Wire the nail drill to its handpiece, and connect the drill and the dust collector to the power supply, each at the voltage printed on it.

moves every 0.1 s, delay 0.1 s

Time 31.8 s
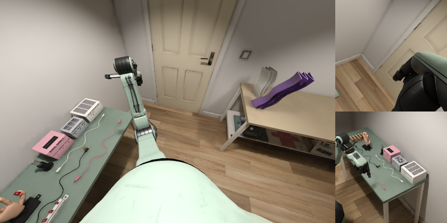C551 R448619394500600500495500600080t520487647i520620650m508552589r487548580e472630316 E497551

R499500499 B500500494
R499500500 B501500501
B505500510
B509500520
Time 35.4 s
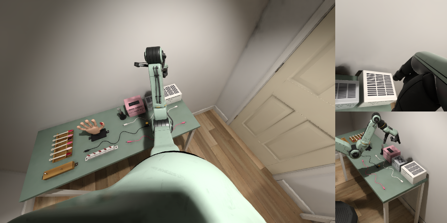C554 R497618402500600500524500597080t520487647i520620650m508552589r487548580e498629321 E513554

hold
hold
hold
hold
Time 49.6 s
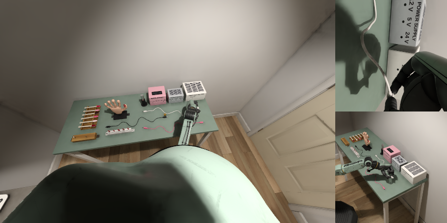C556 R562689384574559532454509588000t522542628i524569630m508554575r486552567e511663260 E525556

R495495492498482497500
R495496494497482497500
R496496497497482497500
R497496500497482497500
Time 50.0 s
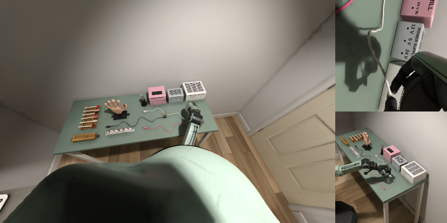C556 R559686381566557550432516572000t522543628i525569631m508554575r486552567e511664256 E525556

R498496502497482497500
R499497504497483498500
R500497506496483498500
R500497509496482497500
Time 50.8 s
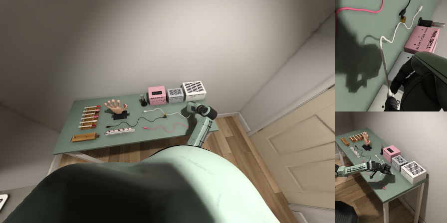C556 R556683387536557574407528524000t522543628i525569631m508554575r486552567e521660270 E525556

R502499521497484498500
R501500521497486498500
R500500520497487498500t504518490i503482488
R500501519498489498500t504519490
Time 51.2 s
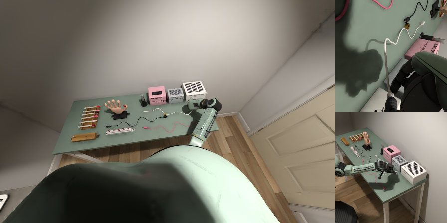C556 R556683396520559578405532500000t522543628i525569631m508554575r486552567e529653283 E525556

R500502517499492499500t504520489i503481487
R499504515499496499500t504518490i503483488
R499503511t504520489i503481487
R499501505t503518490i503483488
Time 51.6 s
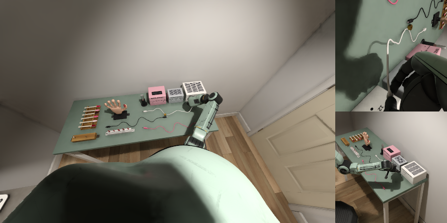C556 R556684404511560579407534487000t522543628i525569631m508554575r486552567e534647292 E525556

Ri504483489
Rt502513493i502487492m500500499r500500499
Rt502509496i502491495
Ri502491495
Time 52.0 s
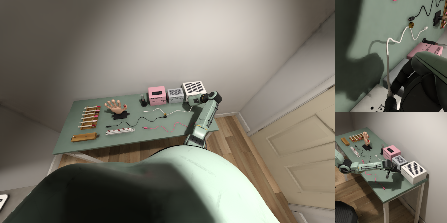C556 R556684406512560579407534487000t523542629i524569630m508554575r486552567e534646293 E525556

Rr500500501
Rt501509496m500500501
hold
hold
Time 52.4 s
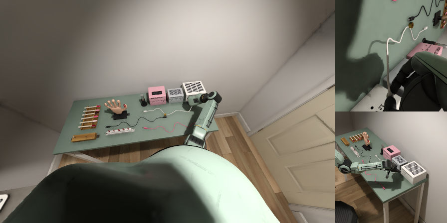C556 R556684406512560579407534487000t523542629i525569631m508554575r486552567e534646293 E525556

hold
hold
R503507502500499500500
R505514504
R507518506
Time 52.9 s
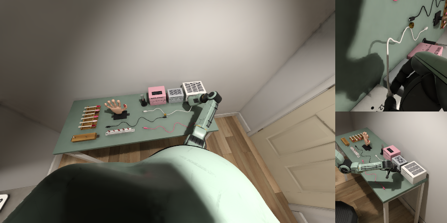C556 R556686406511560579407535487000t523542629i525569631m508554575r486552567e535646294 E525556

R507519506499499500500t502511495i502489494
R506517507t501510495i501490494
R504514509t502512494i502488493
R502509509t502514493i503486492
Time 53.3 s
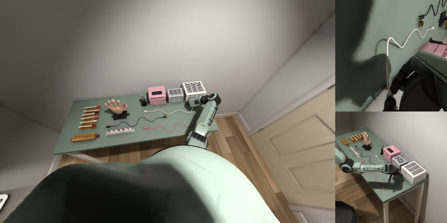C556 R559694409510561579407534485000t523542629i524569630m508554575r486552567e537643297 E525556

R501504508500499500500t502516491i503485490
R500502504t502518490i503483489
R500500502t502514493i501486491
Rt501510496i498490494m500500499r500500499
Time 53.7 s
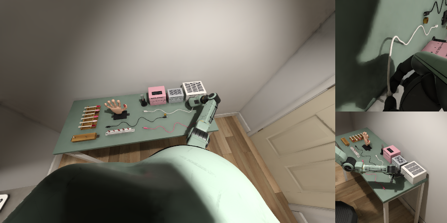C556 R560697412509561579407534484000t523543628i528568630m508554575r486552567e539640301 E525556

Rt502508497i499491495
hold
R499500502t502509496i502491495r500500501
R500500504
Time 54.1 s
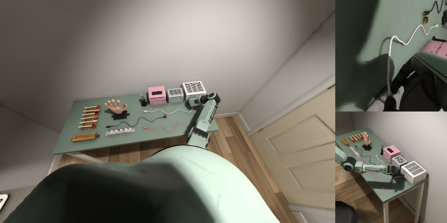C556 R560697413509561579407534485000t523542629i525568630m508554575r486552566e539639301 E525556

R500499505
R499499504
R499500503500501500500
R499500503501503500500
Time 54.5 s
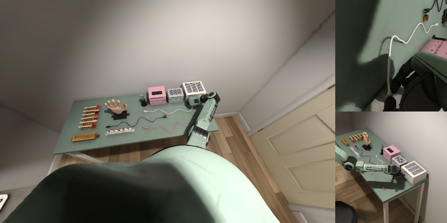C556 R559697414509561579407534484000t523542629i525569630m508554575r486552567e539638303 E525556

R499500504t501510495i501490494m500500501
R500500505t501512494i501488493
Rt501514493i502486492
Rt501516492i503484491
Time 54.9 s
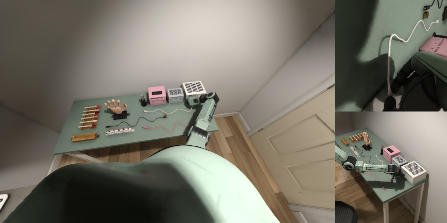C556 R559697415511560579407534487000t524542628i524569630m508554575r486552567e538638303 E525556

Rt502518490i504483489
Rt502520489i504481488
hold
hold
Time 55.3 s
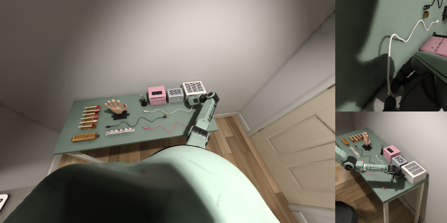C556 R559697416511560579407534487000t523542628i524569630m508554575r486552567e538638303 E525556

R501499504
R502499505
hold
hold
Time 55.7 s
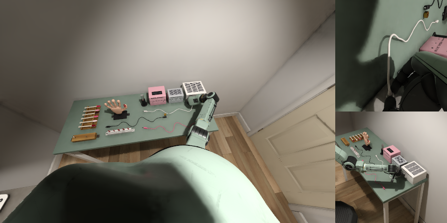C556 R559697416511560579407534487000t524542628i524569630m508554575r486552567e539638303 E525556

R502499507
R503499508
R503498509
R502498510
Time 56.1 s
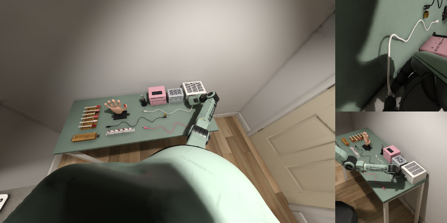C556 R559697416511560579407534487000t524542628i524569630m508554575r486552567e539637304 E525556

R502499510
R502500509
R502499507
hold
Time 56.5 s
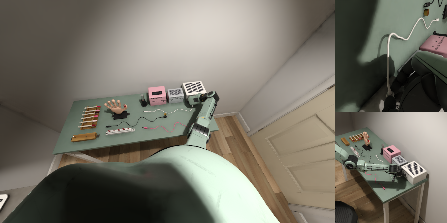C556 R559697418511561579407534487000t525543628i524569630m508554575r486552567e539636305 E525556

hold
R502499505
R502499502
R501499500
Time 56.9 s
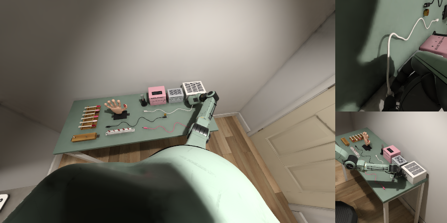C556 R559697418511560579407534487000t525543628i524569630m508554575r486552567e539636305 E525556

R501499498
R501500498
R501500498t500517491i504481487
Rt500516492i504482488
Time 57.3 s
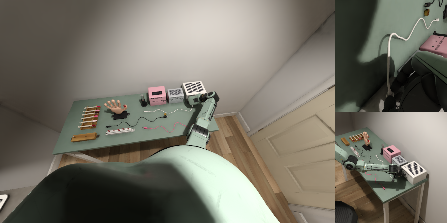C556 R559696417511560579407534487000t524543628i524569631m508554575r486552567e539637304 E525556

Rt500517491i504481487
Rt501513493i503485490
R500500500t500505498i501494497
Rt500499500i501500500
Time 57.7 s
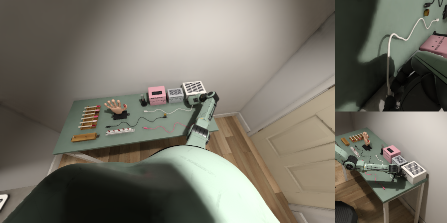C556 R559697417511560579407534487000t524543628i525569631m508554575r486552567e539637304 E525556

R500499501i500501500
R500500501t500499500i500501500
Rt500499500
Rt501497500i500503500
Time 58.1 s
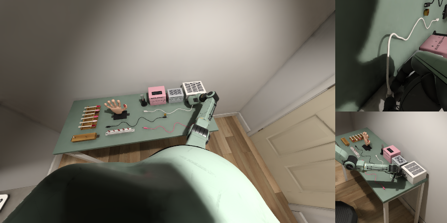C556 R559696417511560579407534487002t524542628i525571631m508554575r486552567e539637304 E525556

Rt500492501i499508499m500499504r500498503
R499499500t499493500m500498508r500497507
R498496499t499497500i499503500m500498509r500497508
R497492497t499500500m500500507r500499507
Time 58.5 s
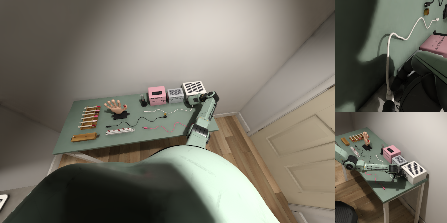C556 R559696417511560579407534487012t523535629i524578630m508552582r487549573e539637304 E525556

R497489493m500500506r500499505
R497486489
R497485487m500500502r500500502
R496484487
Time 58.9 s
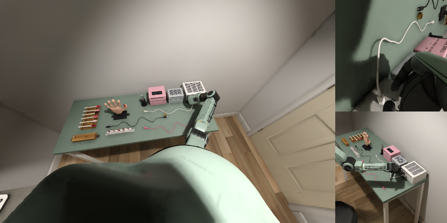C556 R557691413511560579407534487011t523535629i523578631m508552589r487548579e537640301 E525556

R496487489
R497490492
R499495495
R500498499
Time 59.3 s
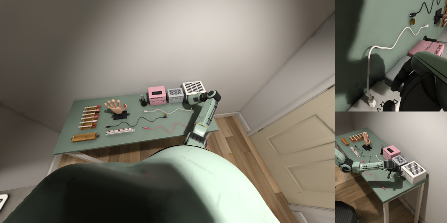C556 R556685409511560579407534487011t523535629i523578631m508552589r486549580e535644296 E525556

hold
hold
hold
R496494497499501501500t500498500i500502500
R492489493498503503500
